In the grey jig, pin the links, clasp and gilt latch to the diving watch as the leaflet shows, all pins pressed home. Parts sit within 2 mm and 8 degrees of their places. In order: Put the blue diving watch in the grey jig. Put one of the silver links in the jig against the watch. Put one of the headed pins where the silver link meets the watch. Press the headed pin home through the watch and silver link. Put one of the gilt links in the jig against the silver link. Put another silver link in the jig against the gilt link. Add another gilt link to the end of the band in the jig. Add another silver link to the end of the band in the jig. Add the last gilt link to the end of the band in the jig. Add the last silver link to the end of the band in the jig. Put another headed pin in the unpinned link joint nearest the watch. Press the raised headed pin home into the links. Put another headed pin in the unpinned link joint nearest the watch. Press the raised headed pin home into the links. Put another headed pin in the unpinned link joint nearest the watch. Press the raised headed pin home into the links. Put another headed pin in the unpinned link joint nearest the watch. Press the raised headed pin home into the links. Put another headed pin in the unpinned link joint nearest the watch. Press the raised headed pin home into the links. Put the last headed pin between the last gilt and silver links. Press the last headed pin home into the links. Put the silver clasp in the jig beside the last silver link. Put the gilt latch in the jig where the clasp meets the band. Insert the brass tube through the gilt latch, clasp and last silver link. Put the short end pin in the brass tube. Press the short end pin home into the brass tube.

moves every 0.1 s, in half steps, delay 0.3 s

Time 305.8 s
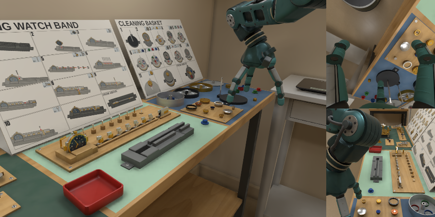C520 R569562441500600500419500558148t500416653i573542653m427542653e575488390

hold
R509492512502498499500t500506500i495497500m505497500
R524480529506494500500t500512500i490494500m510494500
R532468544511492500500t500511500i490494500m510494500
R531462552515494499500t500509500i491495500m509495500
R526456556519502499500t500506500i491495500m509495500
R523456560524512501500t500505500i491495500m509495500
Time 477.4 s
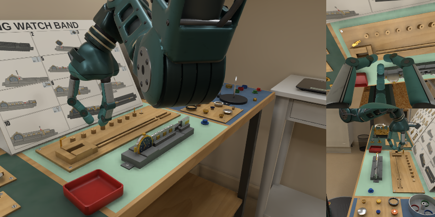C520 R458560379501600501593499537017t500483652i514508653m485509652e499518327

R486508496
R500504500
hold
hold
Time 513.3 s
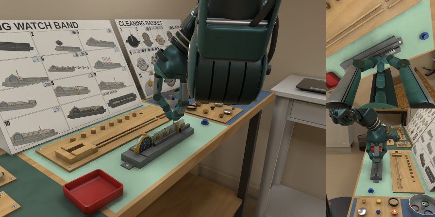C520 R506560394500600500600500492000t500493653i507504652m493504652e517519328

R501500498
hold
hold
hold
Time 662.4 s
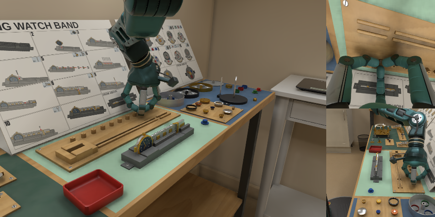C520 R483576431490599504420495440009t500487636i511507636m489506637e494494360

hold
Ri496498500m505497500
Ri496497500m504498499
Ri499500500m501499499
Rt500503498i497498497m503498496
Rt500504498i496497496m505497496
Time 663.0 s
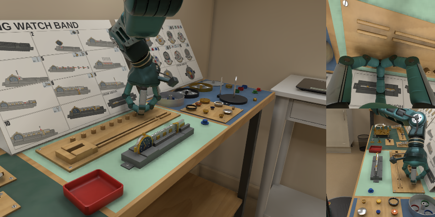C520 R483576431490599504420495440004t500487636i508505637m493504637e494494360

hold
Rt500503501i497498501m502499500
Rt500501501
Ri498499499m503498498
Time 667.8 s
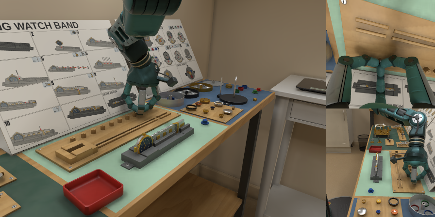C520 R483576431490599504420495440002t500488636i507504636m494504636e493494360

Rt500500499i498499498m502499498
Rt500501498i497498497m504498497
hold
Rt500503499i496498498m505497497
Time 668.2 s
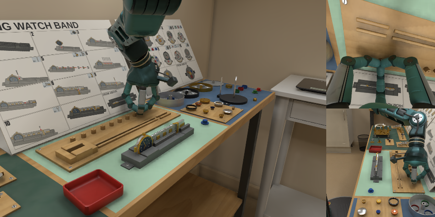C520 R483576432490599505420495440000t500490637i507504638m493504638e493494360

hold
hold
hold
hold
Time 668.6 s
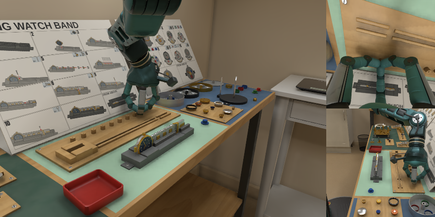C520 R483576432490599504420495440000t500490636i507504637m494503637e493494360

hold
R500500500
hold
hold
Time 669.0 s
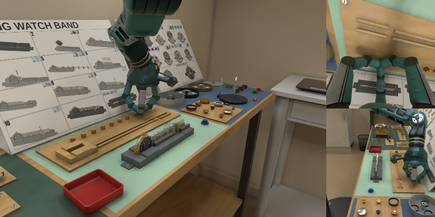C520 R483576432490599504420495440000t500490637i507504637m494503637e493494360

R500498500
hold
R500498500
R500496500
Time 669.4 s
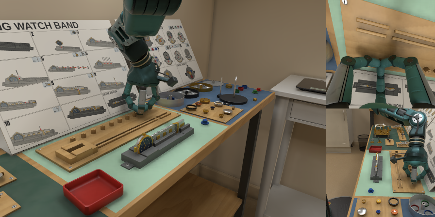C520 R483576432490599504420495440000t500490637i507504637m494503638e493494360

hold
hold
hold
R499498502
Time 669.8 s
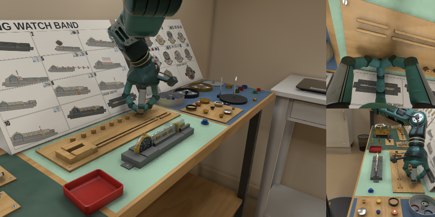C520 R483575431490599504420495440000t500490637i507504637m494503638e493495359

R499496502
R500496500
R501496498
R501496498500492500500
R503498499500484500500
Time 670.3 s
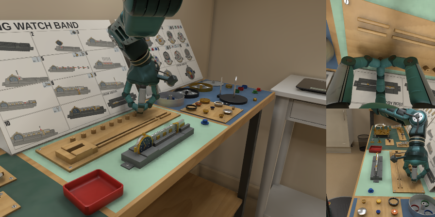C520 R483575432490599504420495440000t500490637i507504637m494503638e493495359

R503500499500478500500
R503500499500472500500
R504500500500468500500
R504500500500468500500
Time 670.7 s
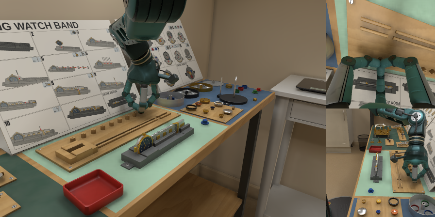C520 R483574431490599503426495433000t500490637i507504637m494503638e495498357

R504500500500468500500
R503502499500468500500
R503500499500468500500
R503500499500470500500
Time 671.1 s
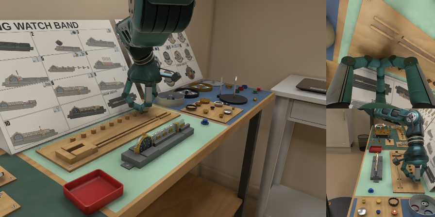C520 R484574431490599501444495417000t500490637i507504637m494503638e497501354

R504500500501474503500
R502500501501480503500
R501502498500490500500
R500504500
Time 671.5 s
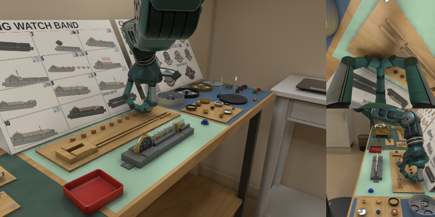C520 R484574431490599499462495408000t500490637i507504637m494503638e499503353

R500506500
R500504500
R500504500
hold
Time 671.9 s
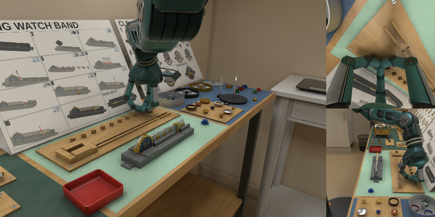C520 R485575431490599498468495405000t500490637i507504637m494503638e500503353

R500502500
hold
hold
hold
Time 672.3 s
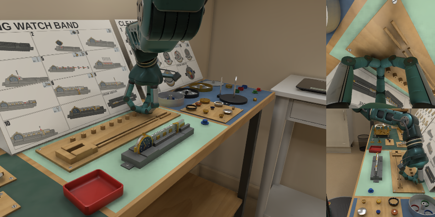C520 R485576431490599498468495405000t500491637i507504637m494503638e500503353

hold
hold
R500500500500498500500t500501499i497498498m501499498
Ri499499499m500500499
Rt500497500i502501500m497502499
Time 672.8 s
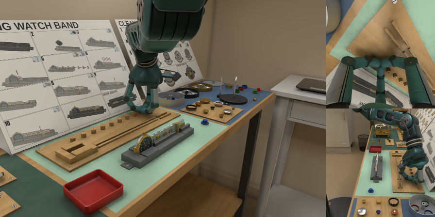C520 R485576431490599498468495406000t500491637i507504637m494503638e500503353

Rt500495500i505503500m495503499
Rt500496500
hold
hold
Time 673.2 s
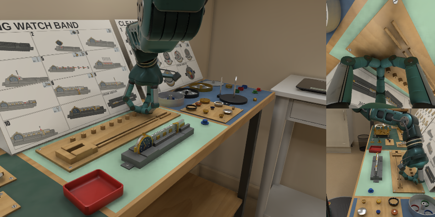C520 R485576431490599498469495405003t500489636i508505637m492505637e500503353

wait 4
R500498500500502500500
R500496500500508500500
R498496499501516498500
R498498499499522497500
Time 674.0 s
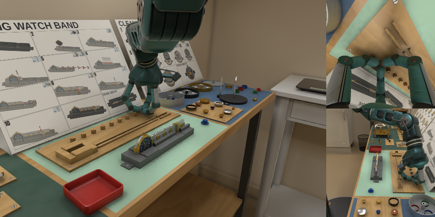C520 R485576431490599498469495405011t500486636i512507637m489507637e500503353

R500500500499526497500
R501500503499528497500
R501500503499530497500
R499498502500532496500
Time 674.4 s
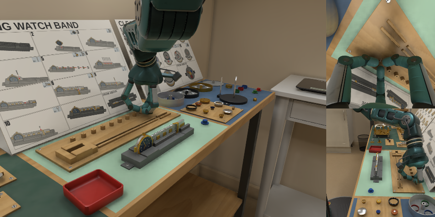C520 R485575431490600499459495409011t500486636i512507637m489507637e499502353

R499498502502532496500
R500500500501530498500
R500500500499526497500
R500500500499522497500
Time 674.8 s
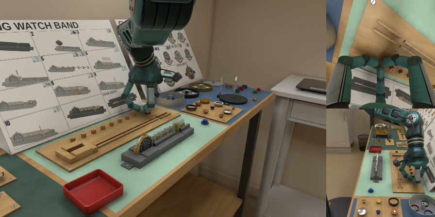C520 R485575432493600501437496422011t500486636i512507637m489507637e496498357

R500500500499520497500
hold
R499500502
hold
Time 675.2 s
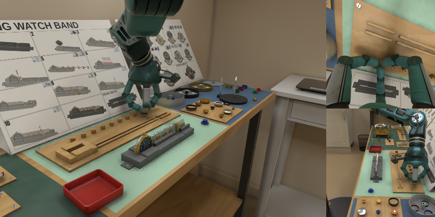C520 R485575432494600502424497435011t500486636i512507637m489507637e493492361

hold
hold
R501500498
R499500497
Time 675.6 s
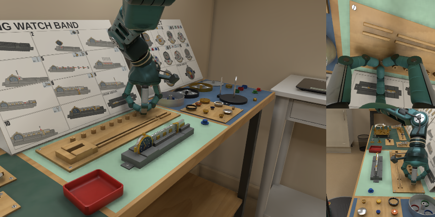C520 R485576432495600502422497438011t500486636i512507637m489507637e492490363

R499502497
hold
R500502500
hold
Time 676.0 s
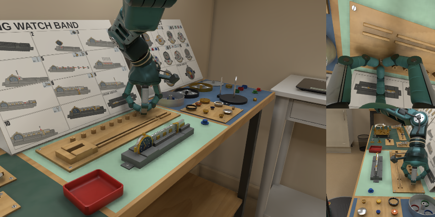C520 R485576432495600502422497438011t500486636i512507637m489507637e493491362

hold
R500500500
hold
Ri500500499
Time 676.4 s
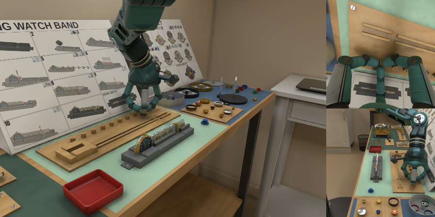C520 R485576432495600502422497438011t500486636i512507637m489507637e492490362

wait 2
Rt500505500i496498500m504497500
hold
Rt500505500i496498500m505497500
Rt500505500i496498500m505497500
Rt500502500i498499500
Rt500501498i497498497m502499497
hold
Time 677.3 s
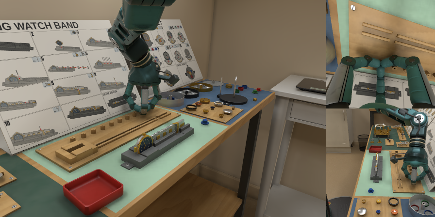C520 R485576432495600502422497438002t500491637i508505637m493504637e492490363

Rt500503498i496498497m504498497
Ri496498498
hold
hold
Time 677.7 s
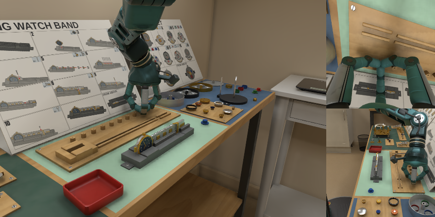C520 R485576432495600502422497438001t500491636i508505636m493504636e492490363

hold
hold
hold
R501500498
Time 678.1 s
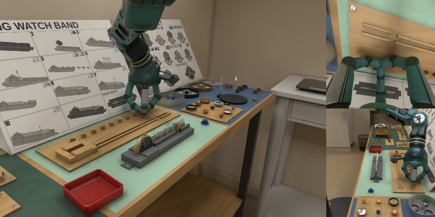C520 R485576432495600502422497438000t500491637i508505637m494504637e492490363

R501498498
hold
R500498500
R500498500
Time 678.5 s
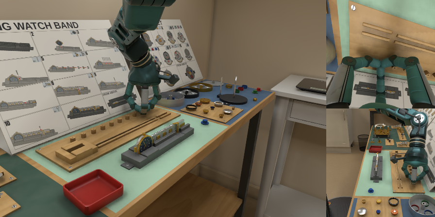C520 R485576432495600502422497438000t500491637i508505637m494504637e493491362

R500496500
hold
hold
hold
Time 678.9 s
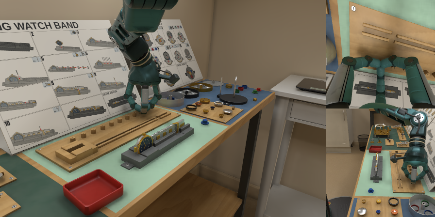C520 R485576432495600502422497438000t500491637i507504637m494504637e493492362

R500498500
R500496500
R500494500
R500494500
R500496500501498503500
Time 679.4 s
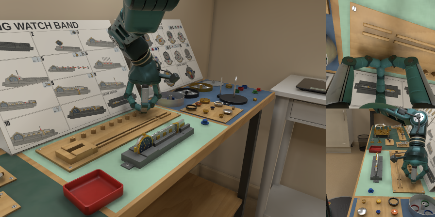C520 R485575432495600502422497438000t500491637i507504637m494504637e493492361

R498498499502492505500
R498498499501488507500
R500498500502488510500
R500500500502486510500
